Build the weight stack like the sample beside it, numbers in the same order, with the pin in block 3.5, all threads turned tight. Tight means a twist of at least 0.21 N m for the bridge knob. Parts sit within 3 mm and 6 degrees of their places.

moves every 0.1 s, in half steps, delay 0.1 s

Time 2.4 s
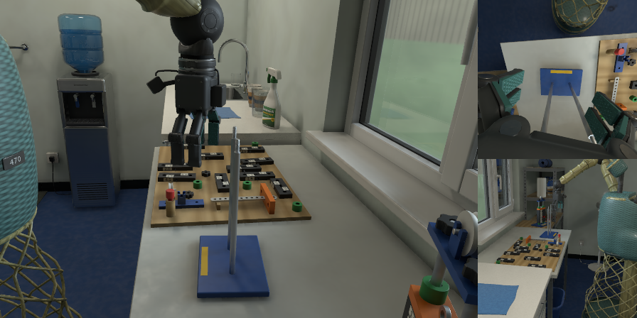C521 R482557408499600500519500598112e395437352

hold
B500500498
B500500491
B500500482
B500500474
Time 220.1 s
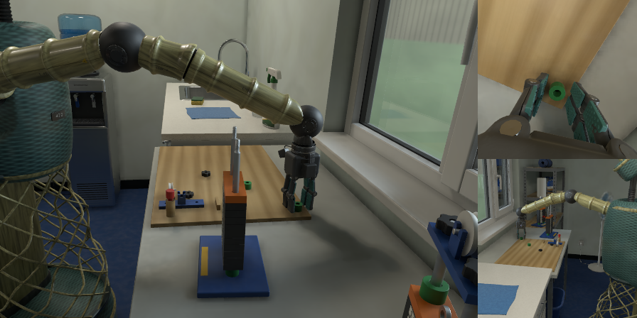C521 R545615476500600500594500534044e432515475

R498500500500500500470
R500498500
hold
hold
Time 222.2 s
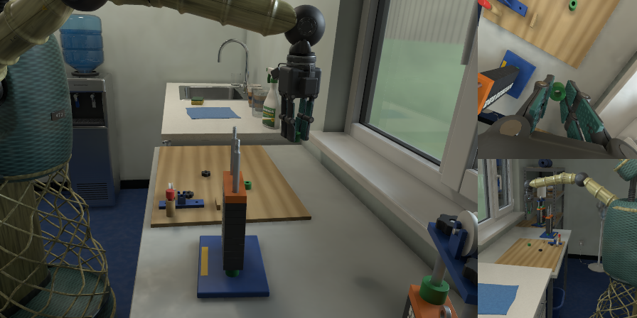C521 R532554451501600500593499537023e412478459

R457462410
R455464410498496500500e459474447
R455462412e459478447
R456458416500498500500e463482455
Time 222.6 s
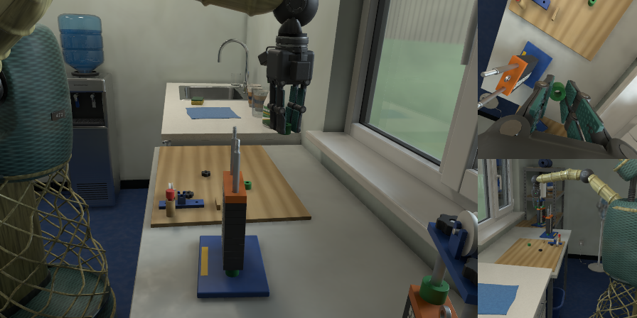C521 R523545431501600500592500540023e403473448

R462462425500496502500e470486462
R472470444e478492472
R480480463e486496482
R490488481e494498492
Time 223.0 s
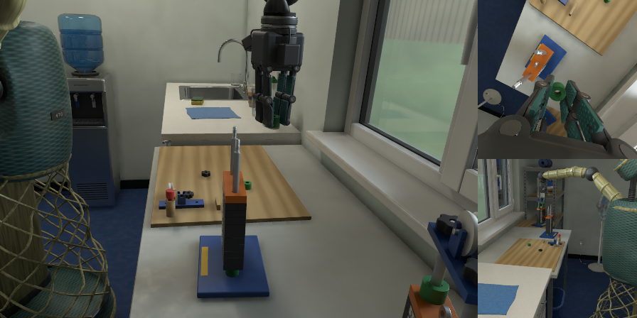C521 R516538416500600500591500542023e398470441

R497494495e498498500
hold
hold
hold
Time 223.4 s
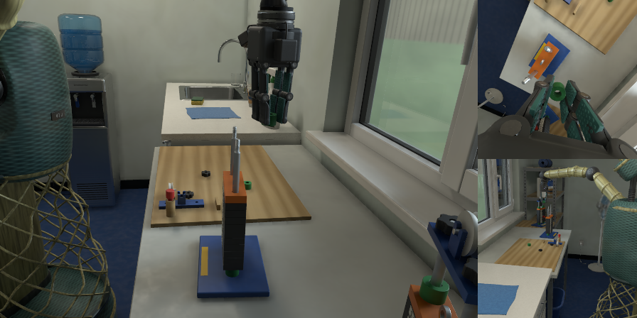C521 R515537415500600500591500542023e398470441

hold
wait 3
R484500490
R469500476
R451500464
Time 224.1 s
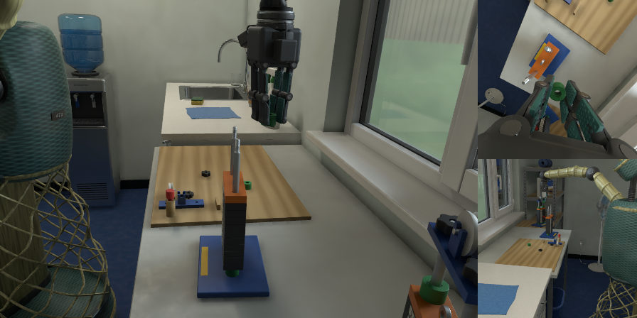C521 R513537413500600499591500542023e395468439

R442504458502500500500
R451506464
R465510473
R480520487
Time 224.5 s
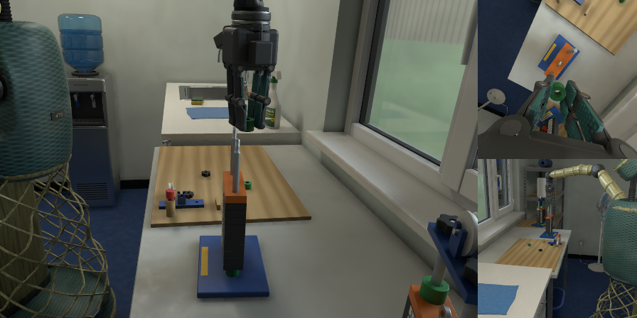C521 R502538405500600500591500542023e386464433

R493528496
R498532500
R500528500
R500514502
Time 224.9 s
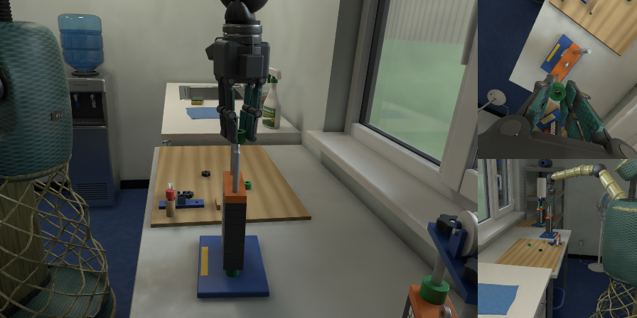C521 R501545404500600500591500542023e386464432

R500504502
hold
hold
hold
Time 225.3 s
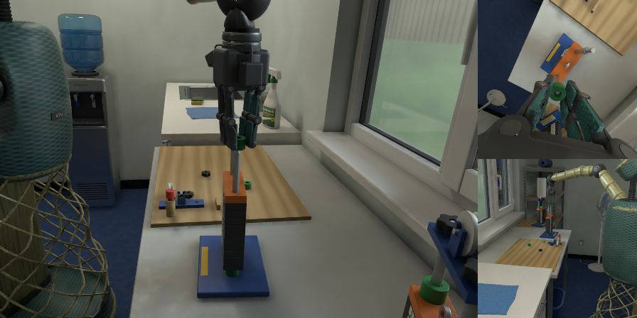C521 R501546404500600500591500542023e386465432

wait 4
R500500502
R499502504
R499506504
R500510502
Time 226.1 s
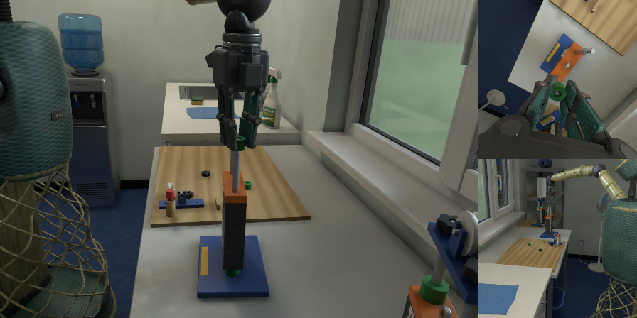C521 R501547404500600500591500542023e386465432

R500516500
R500522500
R500538502e500510490
R500550502e503514486
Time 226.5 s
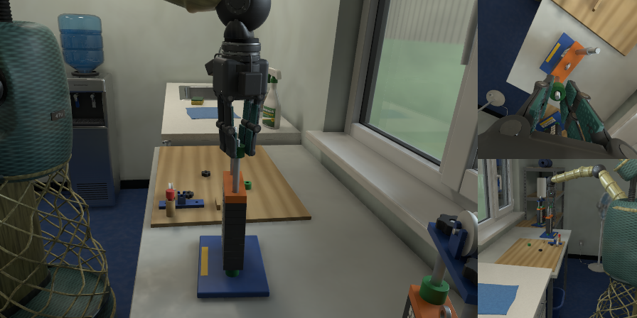C521 R501552404500600500591500542023e386466431

R500560502500500498500e507516489
R502564500e509518490
R500554500e510516492
R500538502e507512496
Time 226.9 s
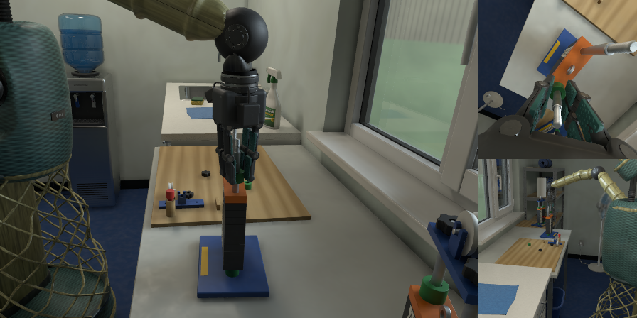C521 R501565404500600500591500542023e388470429

R500518502e503506497
Re500502498
hold
hold
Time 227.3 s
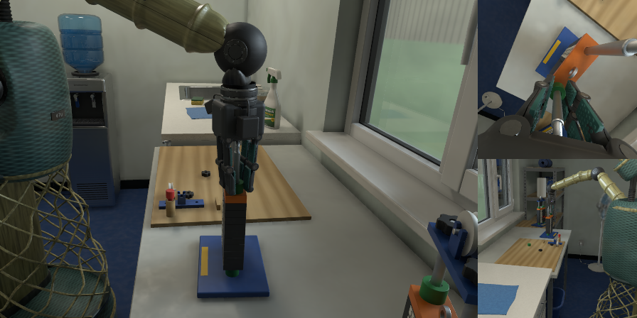C521 R501567404501600500591499542023e389470429

R500498502500500500517
hold
hold
hold
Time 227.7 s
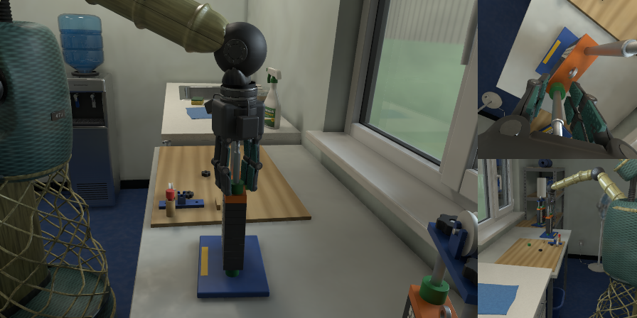C521 R500567404501600500591499542040e389470429

R500496500
R500476500
R500450502
R500420502
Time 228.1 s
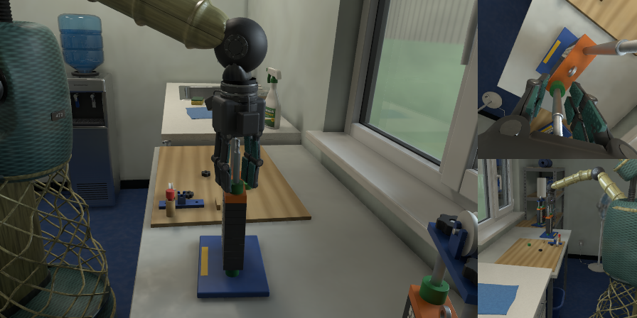C521 R501562404501600500591499542040e388469429

R499402504
R499398506e485474513
R500404510498500500504e489476512
R502430525498502500500
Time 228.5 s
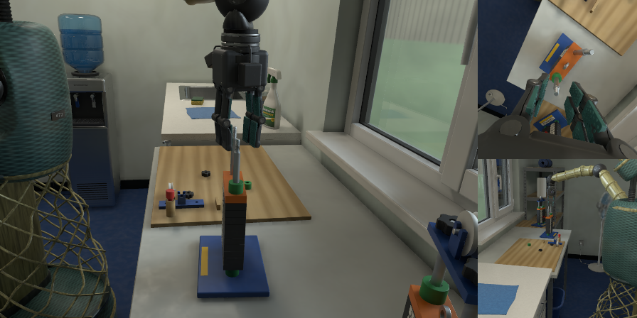C521 R501541405501600500591499542042e384463432

R506456546498506500500
R508480574499508498500
R509492594497508497500
R510502607497508495500
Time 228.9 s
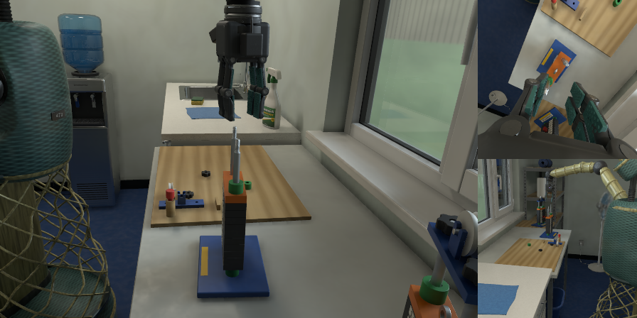C521 R502536419503600498593498537044e383456441

R512510609499506496500e502476546
R511526605502504499500
R510542599506502499500
R509558592506500499500
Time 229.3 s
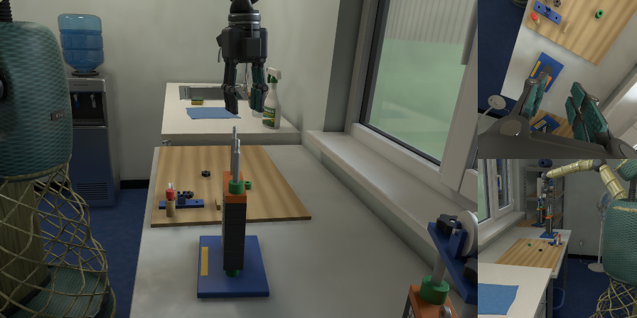C521 R504541442504600499594496534044e385452451

R506568590508498500500
R507572586e525514516
R508574582506498501500
R508574582
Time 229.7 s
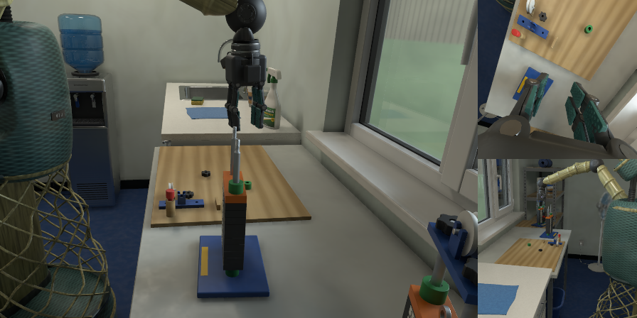C521 R505556460504600503594496535044e391455456

R509574584
R509572584500500502500
R508572582
R508574580500500502500e539526544
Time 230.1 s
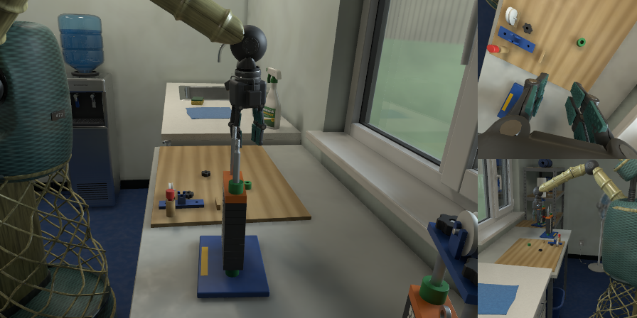C521 R507572478502600503594497535044e399459466

R508572582e541528546
R509572584498502501500e542532551
R509570584
R509570578498500501500
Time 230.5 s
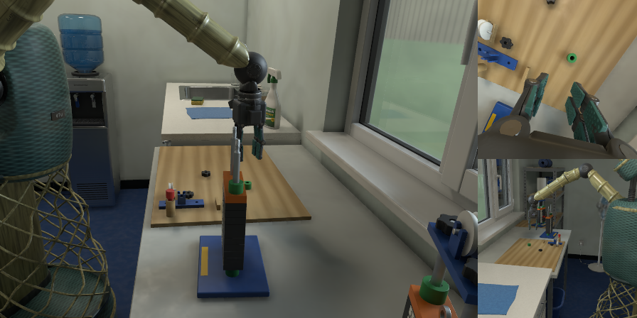C521 R509588496501600501594499534044e408466477

R506564571498500501500
R505550557
R504532538
R502516519500502500500
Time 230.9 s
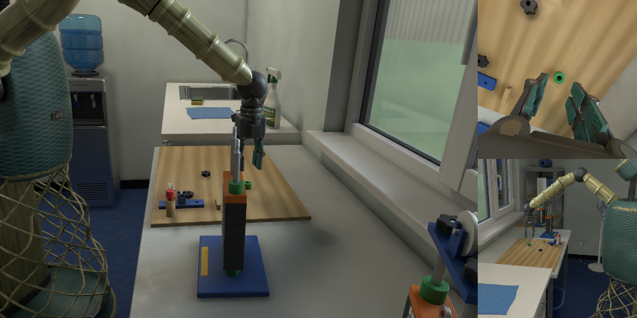C521 R510600509500600500594500534044e414472487

hold
hold
hold
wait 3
R500522500
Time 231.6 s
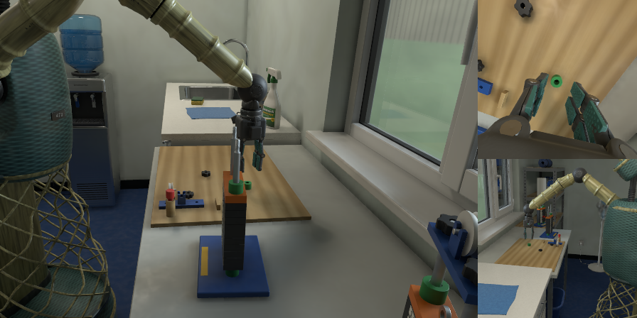C521 R510600509500600500594500533044e414472487

R500544500
R500552500
R500548500e517526496
R500540500
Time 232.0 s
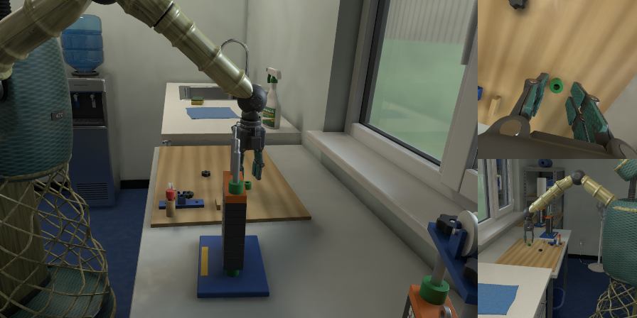C521 R510610509500600500594500533044e418478488

R498536500
R500522500
hold
hold
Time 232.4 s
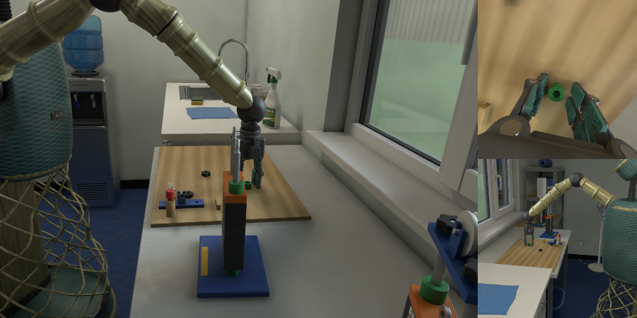C521 R510615509500600500594500533044e420481488

R498498500500500500470
hold
hold
hold
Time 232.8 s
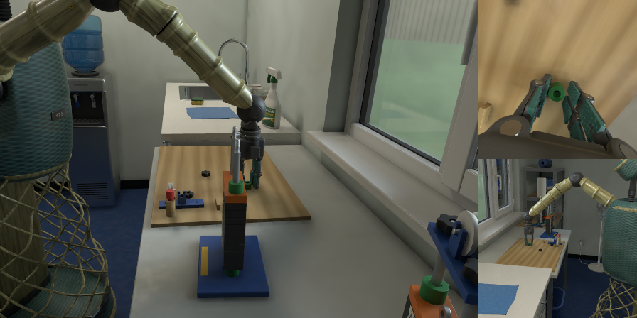C521 R510615509500600500594500533025e419480488

hold
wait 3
R500478500
R500452500
R499426494
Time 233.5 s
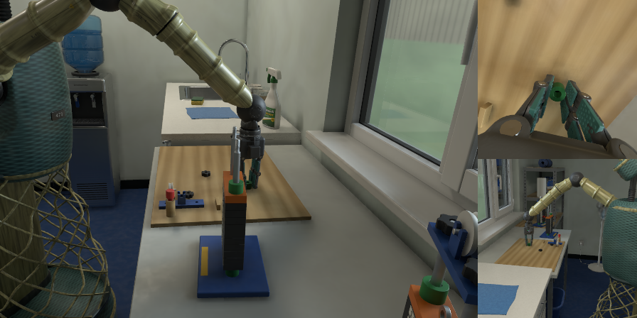C521 R510612509500600500594500533024e418478488

R500412484500498500500
R502408464e466456470
R502414445498498500500e466462459
R502422431496498499500
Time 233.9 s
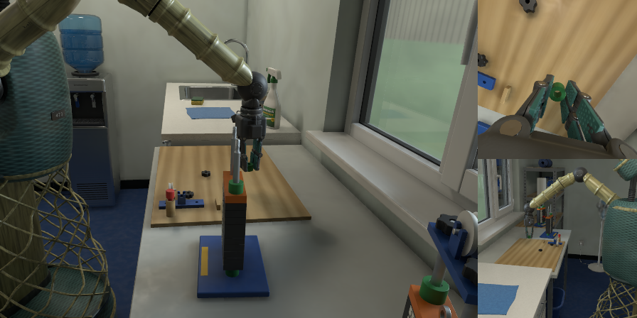C521 R511594504500600500594500534024e411468482

R503426425494498501500
R503424427489496504500
R504424429483496504500
R504422437476496505500
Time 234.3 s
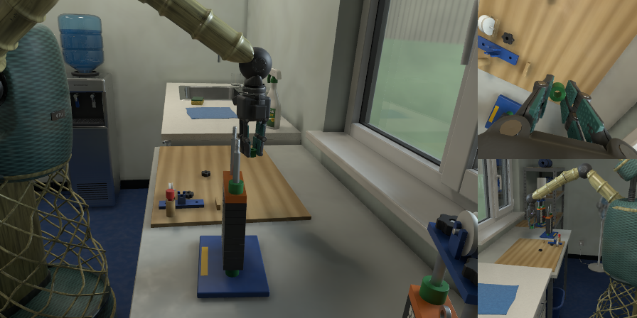C521 R511577488500600494593502537024e405462478

R502424447470498507500
R501430453470498507500e492484543
R503440451474496506500e494490527
R504444431483498502500e492492498
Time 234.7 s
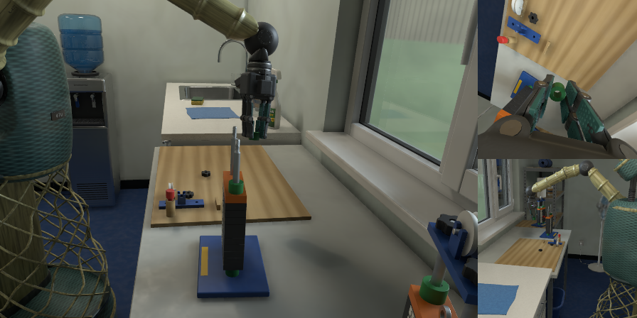C521 R512562476496597475592514537024e403459485

R505448417494498501500
R503452408504498501500
R504458404510498500500
R504464402515498497500
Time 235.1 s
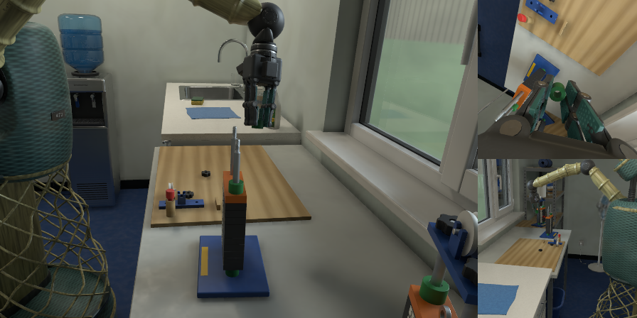C521 R513551458495596472591515538024e401458475

R504466402517498496500e486512411
R505466400519500496500e487520407
R505470400519500496500e490528409
R505474407519500496500
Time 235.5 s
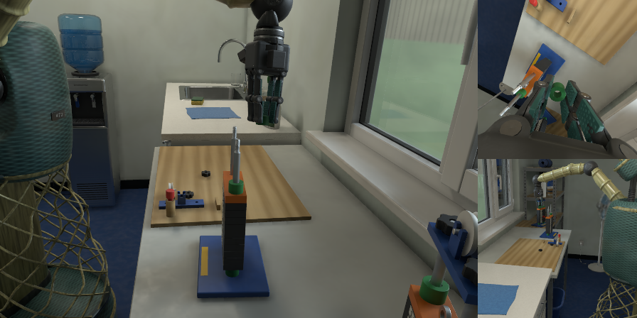C521 R514543436498599486591508540024e398462455

R505476417519498496500
R502478437515498497500
R502486455511500498500
R503492478
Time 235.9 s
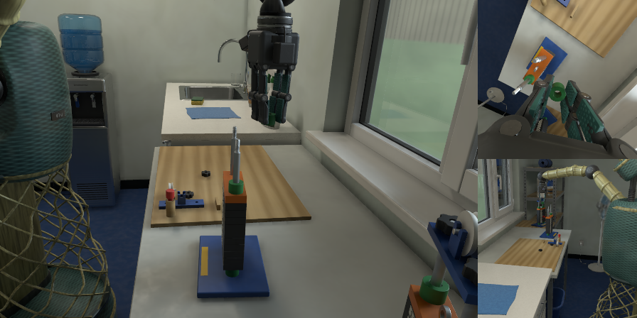C521 R515538420500600499591501542024e398469444

R501498496
hold
hold
hold
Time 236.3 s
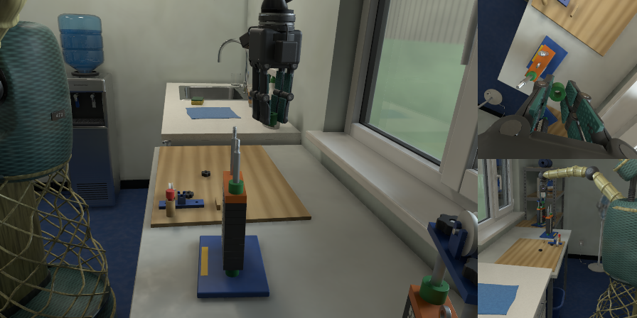C521 R515538418500600500591500542024e398469443

hold
hold
hold
hold
hold
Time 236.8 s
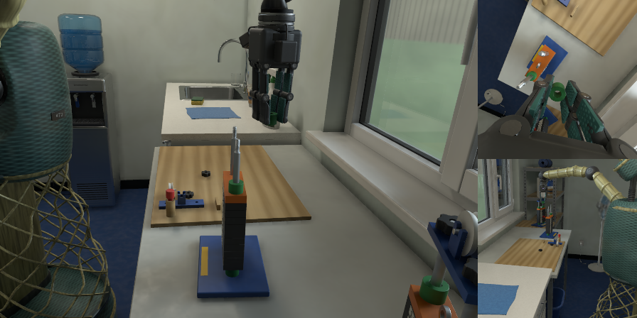C521 R515538418500600500591500541024e398469443

R482500508
R461500516
R441496523
R436496528
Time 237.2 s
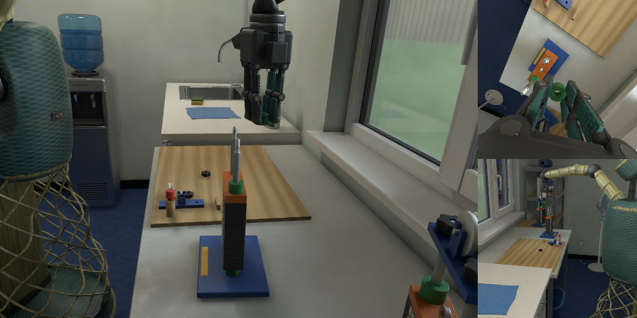C521 R508538421500600500591500541024e391462443

R445504526e449458490
R461512520
R479522510
R493528504
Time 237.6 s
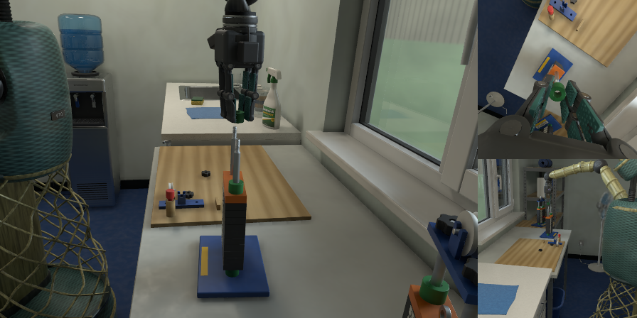C521 R499541425500600500591500541024e383455442

R500530502
R500526500
R498516500
hold
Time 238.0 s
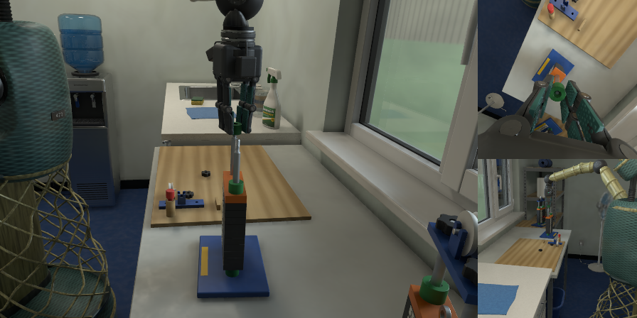C521 R499546425500600500591500541024e384456441

R500498502
hold
hold
hold
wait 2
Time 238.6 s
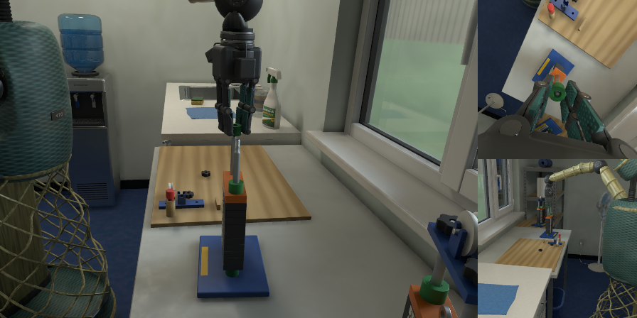C521 R499546425500600500591500541024e384456441

hold
R500500500
R502502500
R502506500
R500510500
R500516502
R500522502
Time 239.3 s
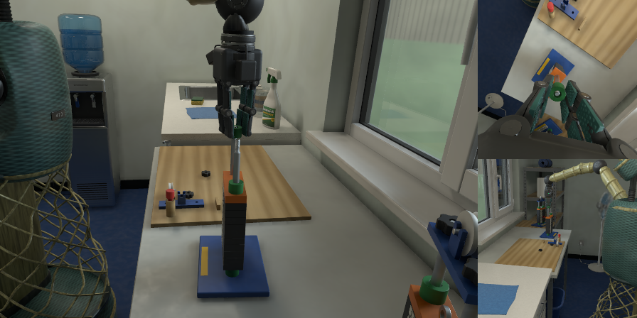C521 R499548425500600500591500541024e384457441

R500536500
R500550500
R500562500500500498500e509520486
R500564502
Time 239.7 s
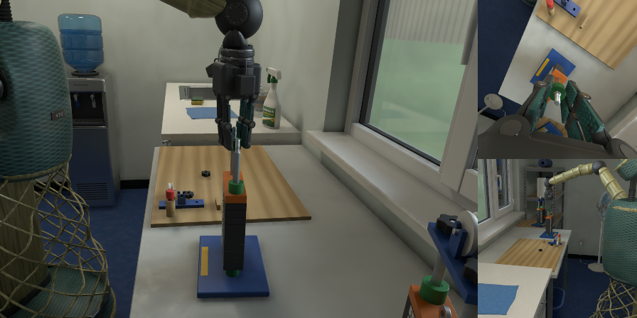C521 R499557425500600500591500541024e386460439

R500552500
R500538500
R500520502
hold
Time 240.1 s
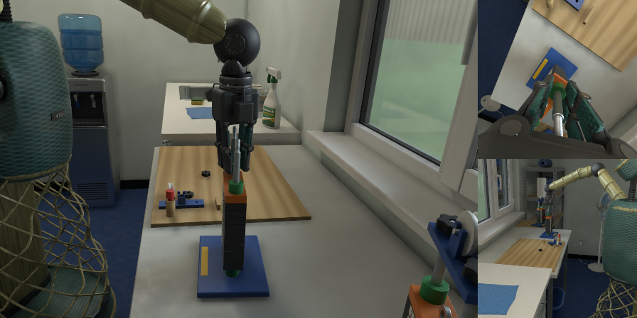C521 R499567425500600500591500541024e388462438

hold
hold
hold
hold
R501498502
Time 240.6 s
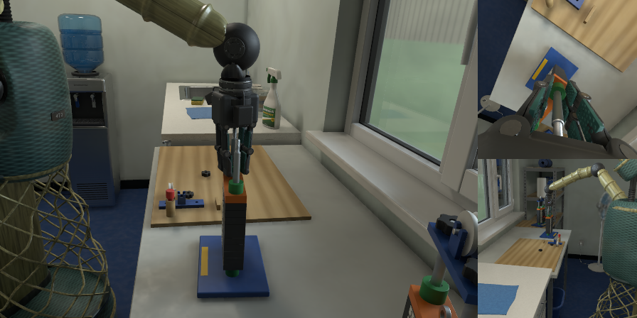C521 R499567425500600500591500541024e388462438

hold
hold
R500498502500500500516
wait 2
R500500500
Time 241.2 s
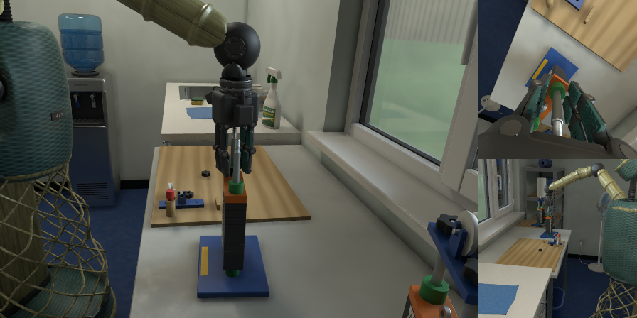C521 R499567425500600500591500541040e388462439

R500488500
R500468500
R500440502
R499416504e480478506
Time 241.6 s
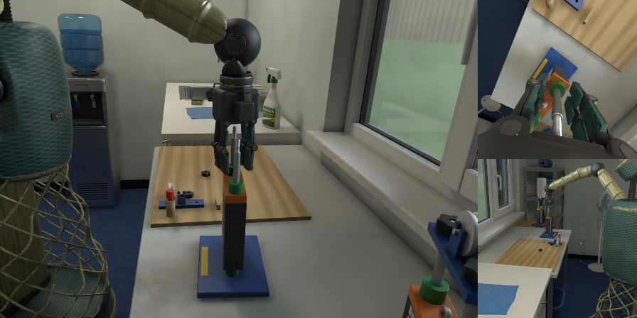C521 R499563425500600500591500541040e387460440

R500404502e478476505
R498404500500498500500e480476508
R497422505500496500500
R493444513500492500500
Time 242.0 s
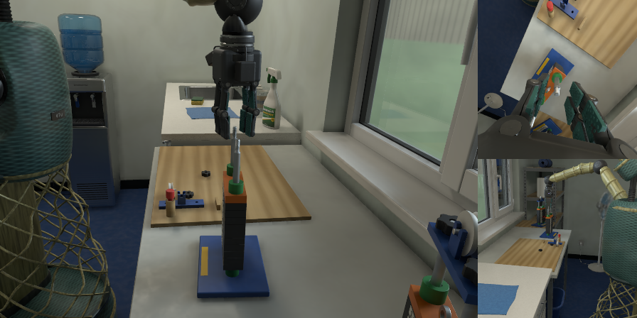C521 R499543425501600500591499542040e382455441

R487474522500486502512
R481502530500476502500
R476522542500470500500
R473532547500466500500
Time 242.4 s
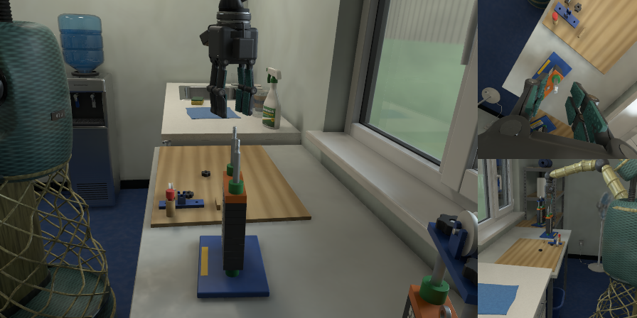C521 R496539430500600500584500554052e378452441

R470538549500464500500
R470544549500464500500e482498481
R468552548500464500500
R468560548500464500500
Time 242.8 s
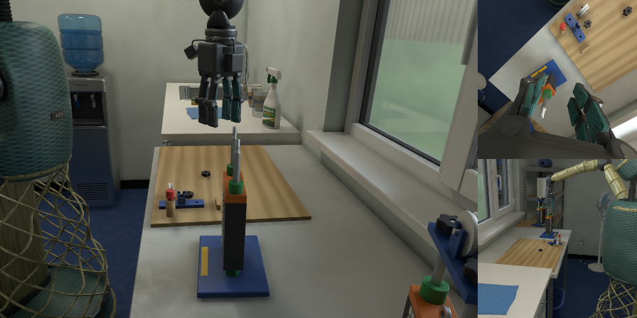C521 R489548441501600500566500575052e374451439

R470566551500466502500
R470570551501464502500
R470574549502464500500e506516481
R469576546500464500500e508518481
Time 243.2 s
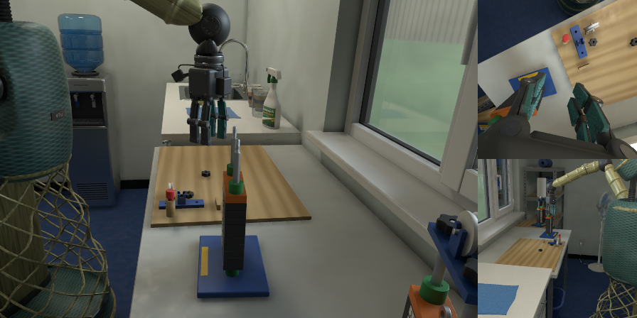C521 R482563451500600500544500590052e375452436

R470576549500464500500
R470576551500464500500
R469576552500464500500
R470574551500464500500
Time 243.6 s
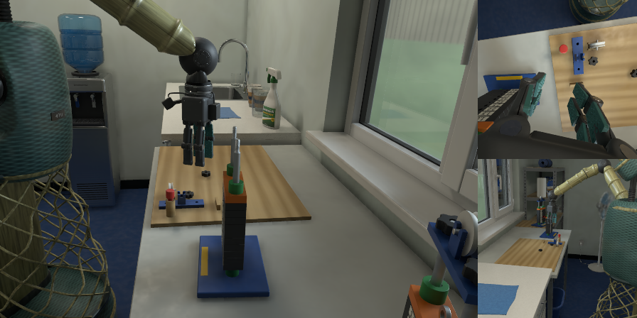C521 R475580462500600500518500598052e379456435

R470574549500464500500e526524496
R471570547500466500500
R475560539502470500500
R481544530502478500500
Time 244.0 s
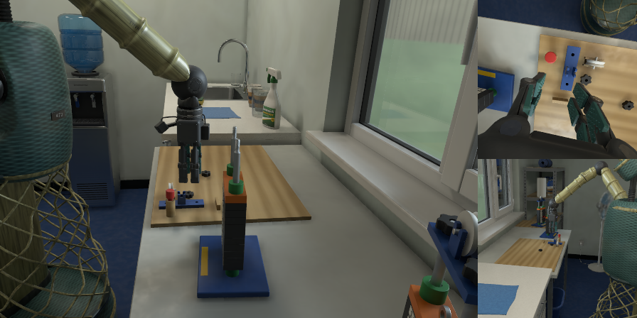C521 R469595472500600499492501600052e384461436

R487526520500486500500
hold
R500500502
hold
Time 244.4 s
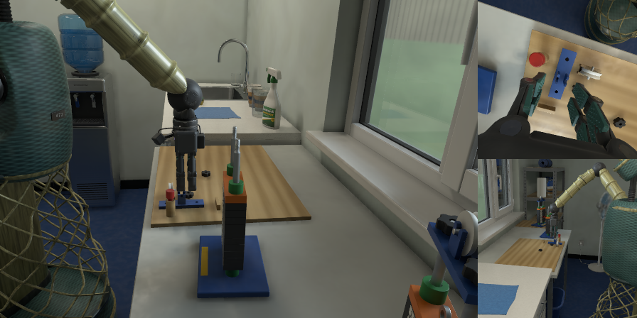C521 R467600475500600500483500599052e386462436

R500500500
hold
hold
hold
R500518500
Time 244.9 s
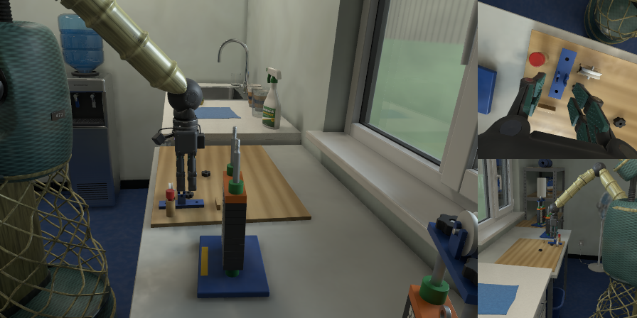C521 R467600475500600500483500599052e386462436

R498536500
R498544500
R500540502e519520498
R498532501
